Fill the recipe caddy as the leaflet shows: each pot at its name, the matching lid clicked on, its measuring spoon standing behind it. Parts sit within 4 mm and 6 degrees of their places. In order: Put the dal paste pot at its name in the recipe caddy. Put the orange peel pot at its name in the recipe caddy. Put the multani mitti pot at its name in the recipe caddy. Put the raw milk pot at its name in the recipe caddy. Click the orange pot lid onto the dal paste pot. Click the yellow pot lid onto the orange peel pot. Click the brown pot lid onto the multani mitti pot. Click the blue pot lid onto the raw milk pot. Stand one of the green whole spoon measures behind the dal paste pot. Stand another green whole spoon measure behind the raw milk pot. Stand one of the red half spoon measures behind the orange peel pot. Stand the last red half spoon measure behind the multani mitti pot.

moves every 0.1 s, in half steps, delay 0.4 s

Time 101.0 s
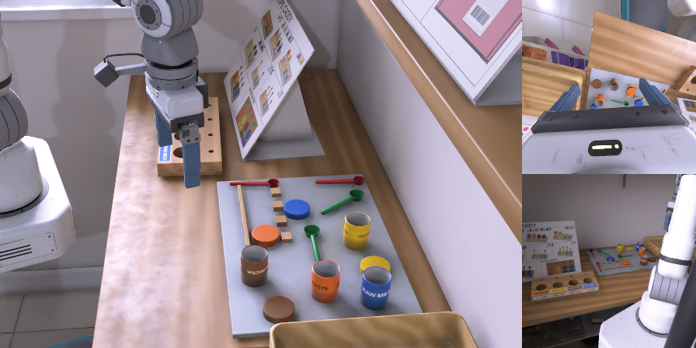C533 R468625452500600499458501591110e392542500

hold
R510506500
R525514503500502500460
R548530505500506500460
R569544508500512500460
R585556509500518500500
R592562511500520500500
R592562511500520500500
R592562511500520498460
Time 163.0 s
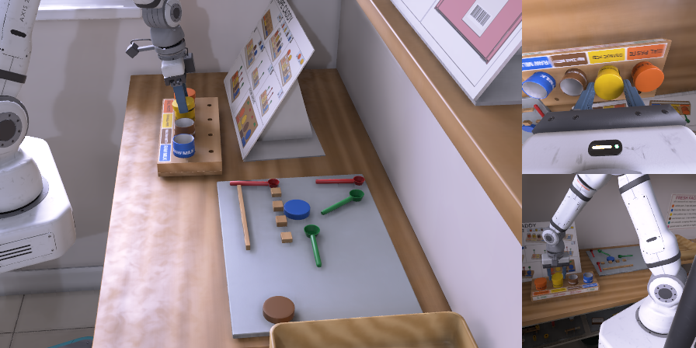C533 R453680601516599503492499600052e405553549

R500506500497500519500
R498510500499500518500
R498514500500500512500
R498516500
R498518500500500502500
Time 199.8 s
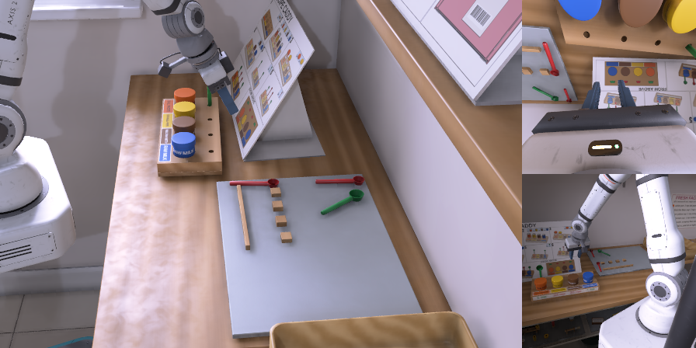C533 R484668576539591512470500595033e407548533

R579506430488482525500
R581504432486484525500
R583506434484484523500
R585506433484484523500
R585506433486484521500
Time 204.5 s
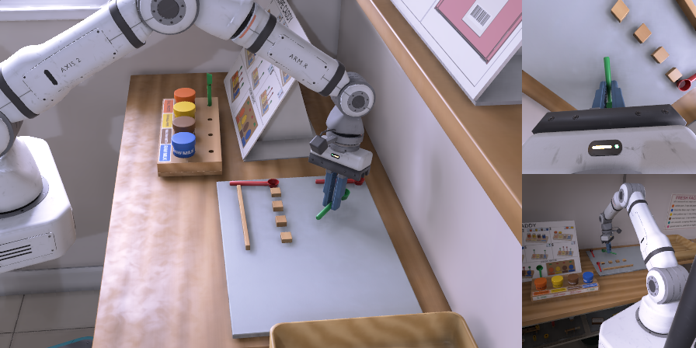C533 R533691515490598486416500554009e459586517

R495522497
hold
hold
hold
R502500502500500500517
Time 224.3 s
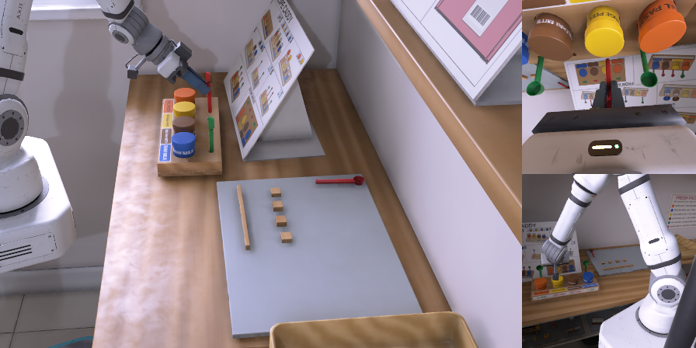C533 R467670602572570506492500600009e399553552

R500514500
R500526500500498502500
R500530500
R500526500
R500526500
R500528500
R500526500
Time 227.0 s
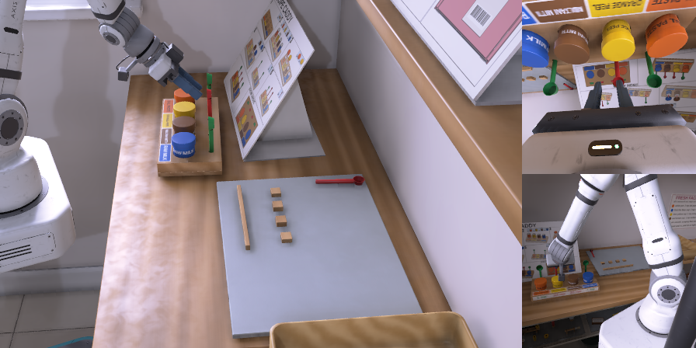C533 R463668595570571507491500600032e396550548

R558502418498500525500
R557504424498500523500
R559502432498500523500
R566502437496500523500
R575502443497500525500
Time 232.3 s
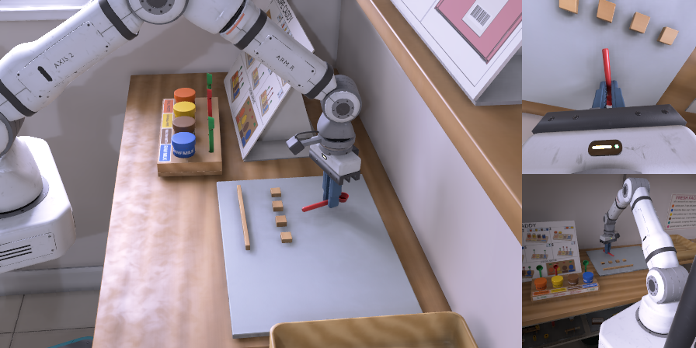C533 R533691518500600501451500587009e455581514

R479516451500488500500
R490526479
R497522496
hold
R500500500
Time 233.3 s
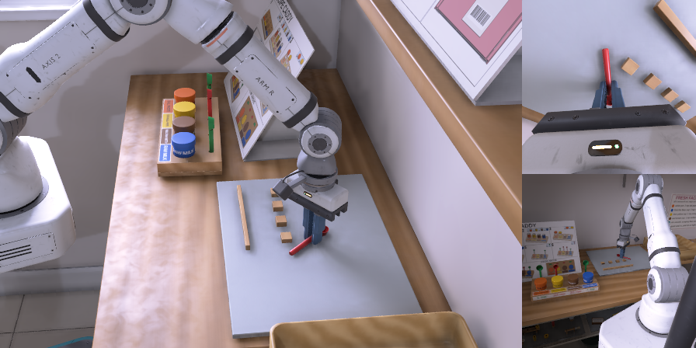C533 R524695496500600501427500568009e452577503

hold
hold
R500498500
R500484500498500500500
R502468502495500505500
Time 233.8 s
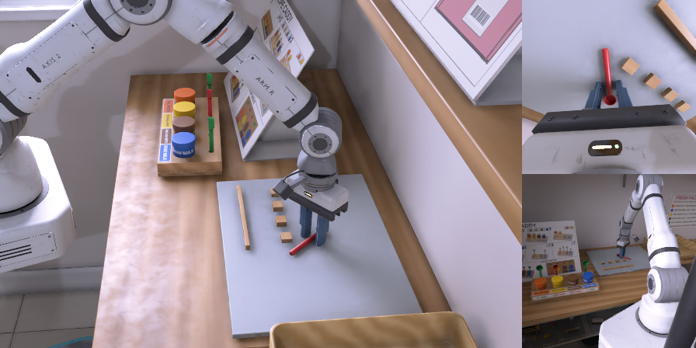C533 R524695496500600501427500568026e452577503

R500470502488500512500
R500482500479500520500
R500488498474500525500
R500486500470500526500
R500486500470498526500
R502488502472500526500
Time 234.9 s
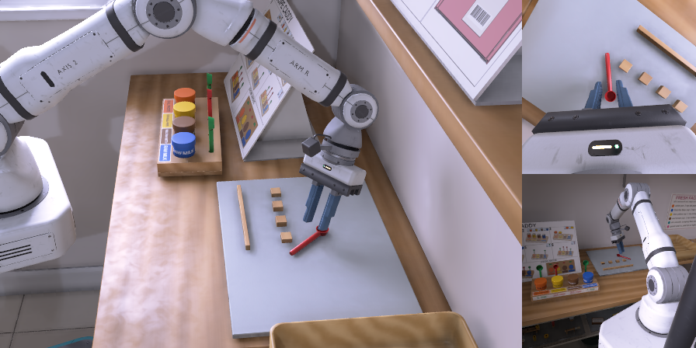C533 R524687496471591469427500568026e459586512

R518488519
R510492512498500500500
hold
hold
hold
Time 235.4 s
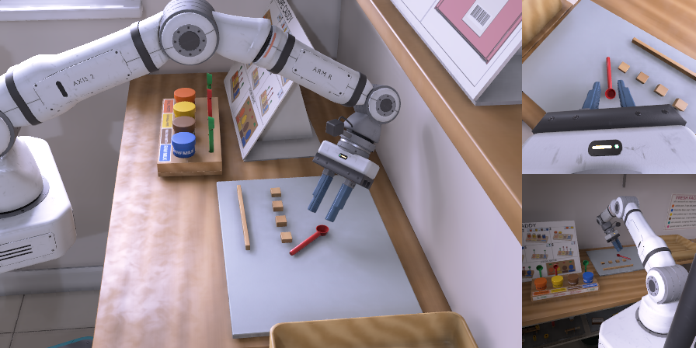C533 R527683499457577453426500568032e467601518

R500500500
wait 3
R495512493
R487526486
R480538479
R480542477
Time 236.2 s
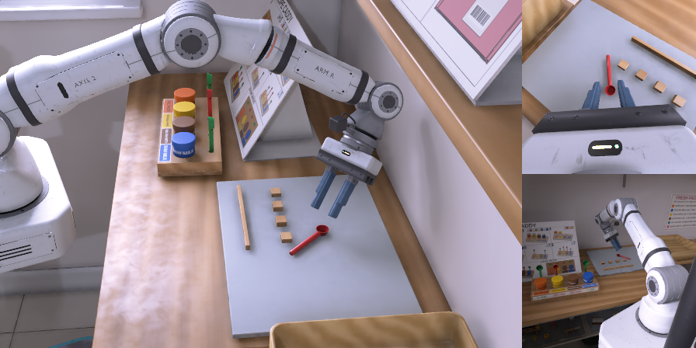C533 R528683500457577453426500568032e467603519

R482536481
R488526488
R493512493
hold
hold
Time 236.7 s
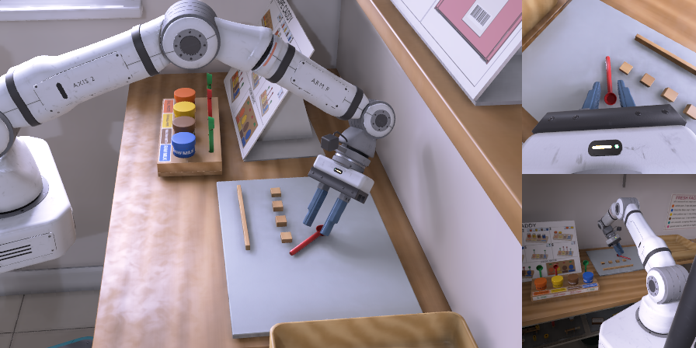C533 R524691496457577453427500568032e467602518

R500500500500500502469
hold
hold
hold
hold
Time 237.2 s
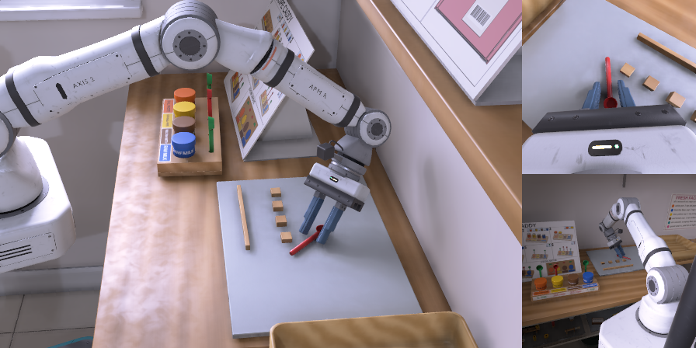C533 R523694495456577453426500568032e467603517

hold
hold
hold
R498480502
R493460507
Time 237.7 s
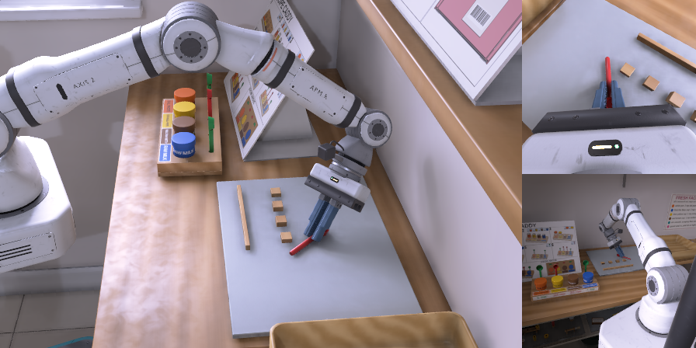C533 R523694495456577453427499568009e468603517

R477444529502504498500
R461438552502508498500
R450440570504512497500
R445448577505516495500
R442452582509518492500
R442452584512520488500
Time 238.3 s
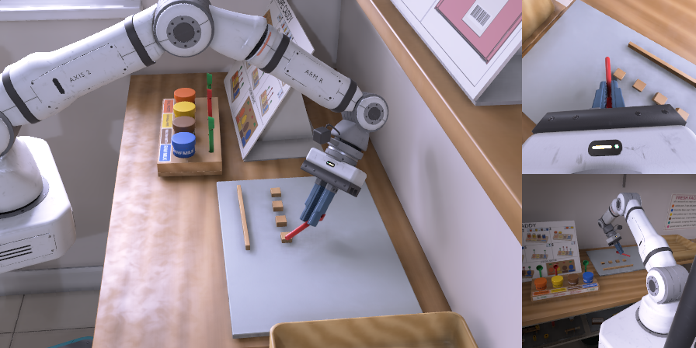C533 R518683501456578455428500570009e463593519

R442452584514520485500
R444452584515520483500
R446454583516520479500
R448454583518520474500
R450456579517520472500
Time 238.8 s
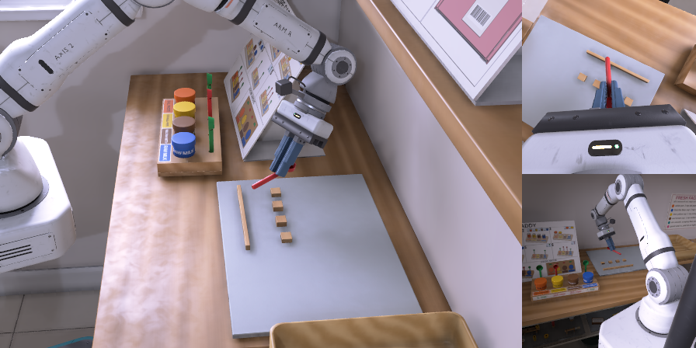C533 R503670522458585468440500580009e448574525

R455458576517518470500
R460460570515516471500
R461462566515516469500
R465464562515516469500
R466466557514514467500
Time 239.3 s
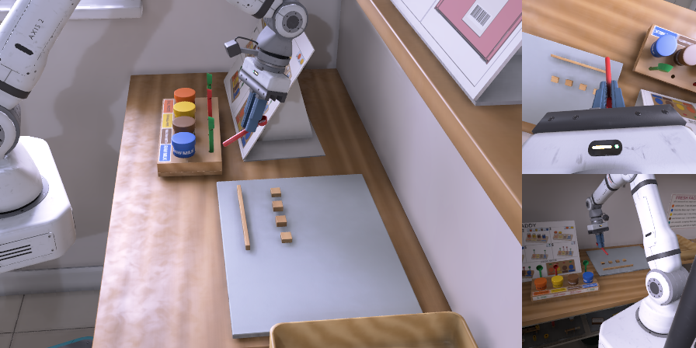C533 R490658544476596488455500589009e426556527

R470470556512512467500
R469472555512512467500
R471474554512512467500
R473476550510512466500
R475482549508510466500
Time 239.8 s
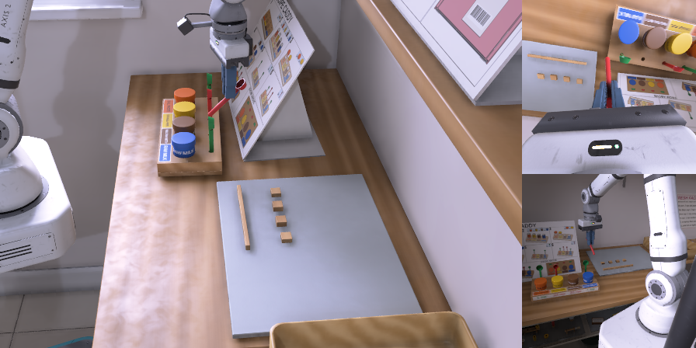C533 R481650559502600501466500594009e408547525

R475488549508510466500
R474496546508510464500
R476504543508510464500
R482516536508510466500
R489530527506510466500
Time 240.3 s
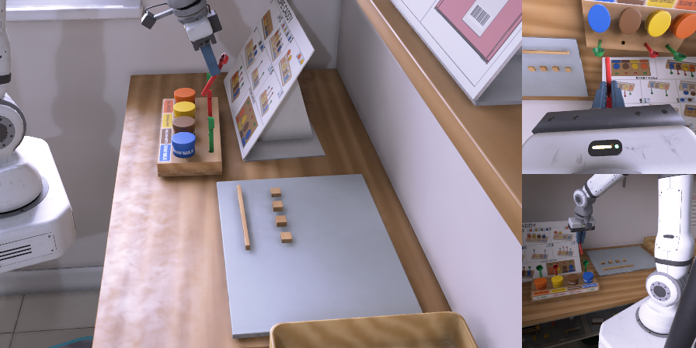C533 R473644573534594508477501597009e390542521

R495542515504508469500
R499546508504508469500
R505556503505508471500
R505572503506504477500
R503576504504502487500
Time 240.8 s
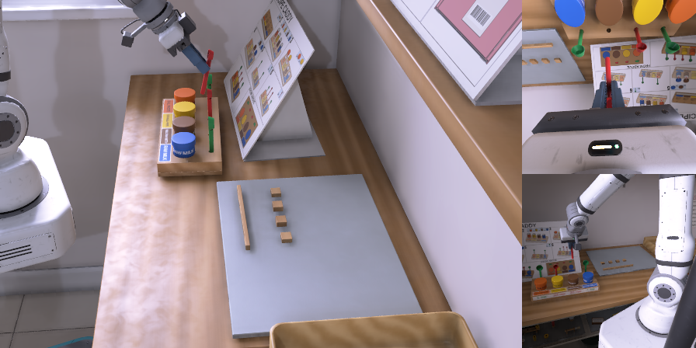C533 R468648583562578508486501599009e386542523

R500560502
R500536500
R500514498
hold
hold
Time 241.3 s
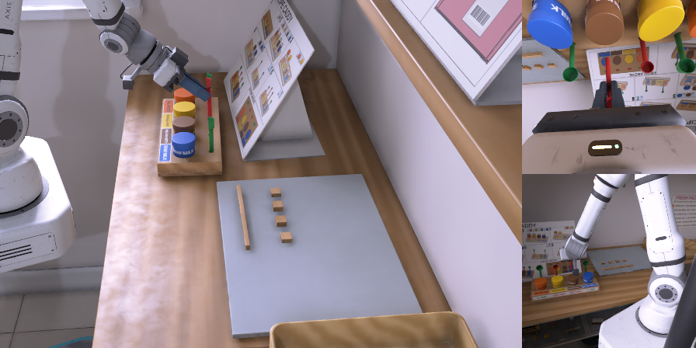C533 R469666584576565507490500600009e396547540

R500514500502500498500
R502528502
R502532502
R500526500
R500528500
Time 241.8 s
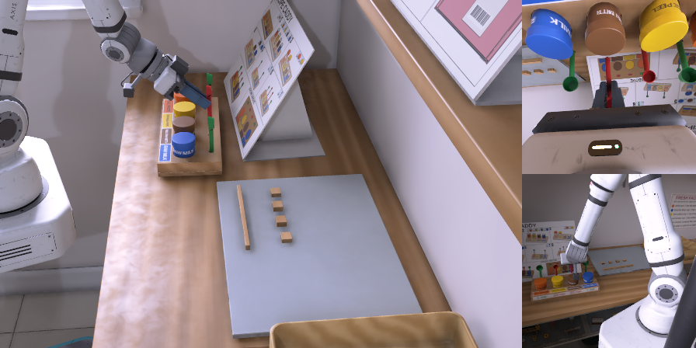C533 R469670584576564508490500600009e399550545

R500532500
R500526500
R500518500
hold
R500504500
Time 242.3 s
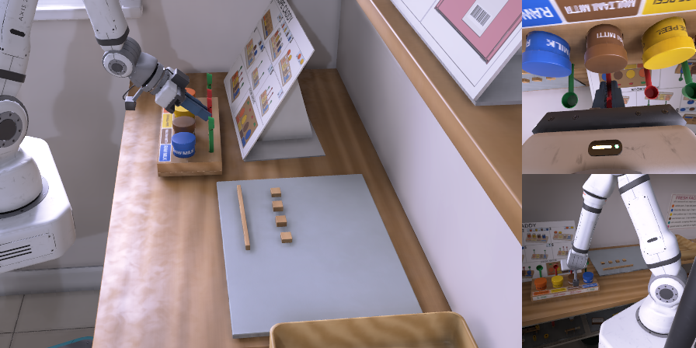C533 R469679584577564508490499600009e404554552

hold
hold
R500504500500500502518
hold
hold
hold
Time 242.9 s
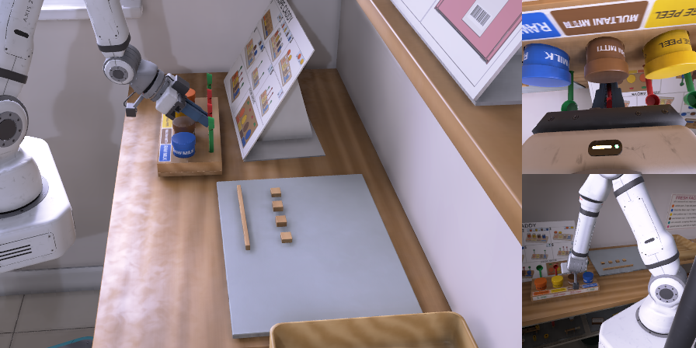C533 R469681584577563508490499600009e406556554

hold
hold
R492492499
R477478496
R460460495
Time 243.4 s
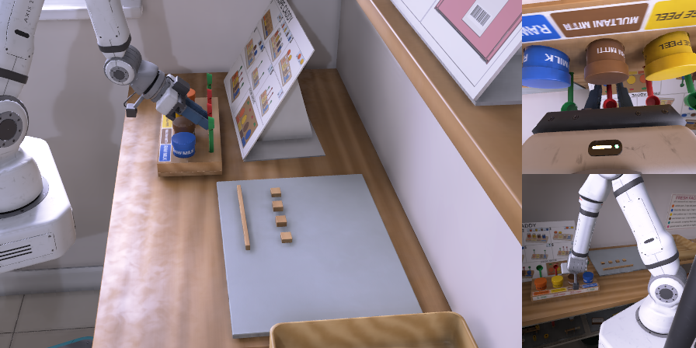C533 R469681584577564508490499600027e406556554

R444442494
R436428494500500500540
R436418494498500500540
R442414495498500500540
R446416496500502500540
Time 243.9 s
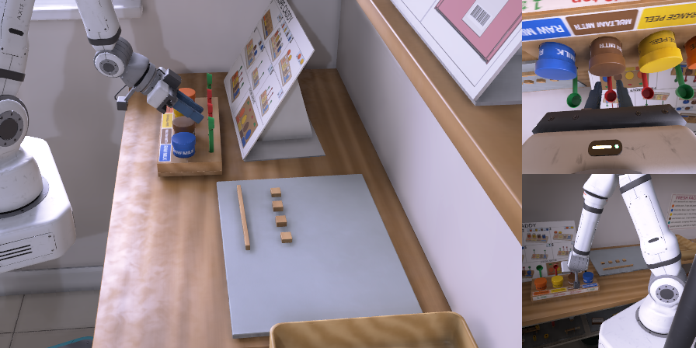C533 R461673583577564508490499600027e397550547

R457428496500502500540
R471448497500500500540
R486470499500500500540
R494488499500500500540
R498498500500500500533
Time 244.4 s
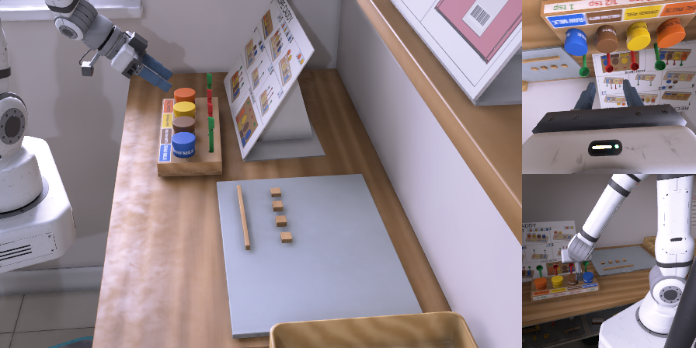C533 R447653582577564508491499600055e382542527

R500500500
hold
hold
hold
hold
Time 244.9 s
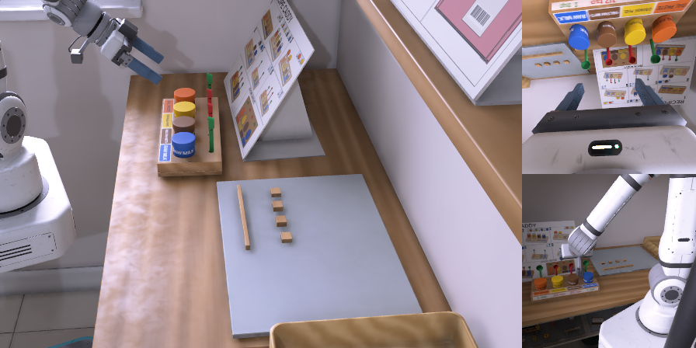C533 R443648581577564508490499600100e378541518

hold
hold
hold
hold
hold
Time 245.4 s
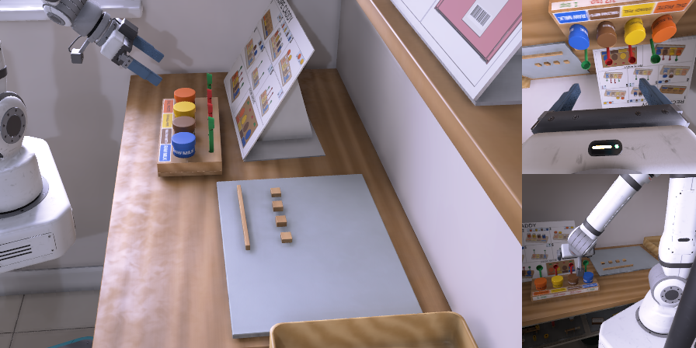C533 R443648581577564508490499600110e378541518

hold
hold
hold
hold
hold
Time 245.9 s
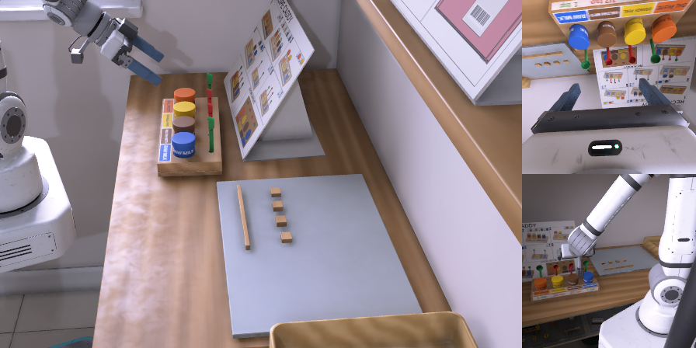C533 R443648581577564508490499600110e378541518

done
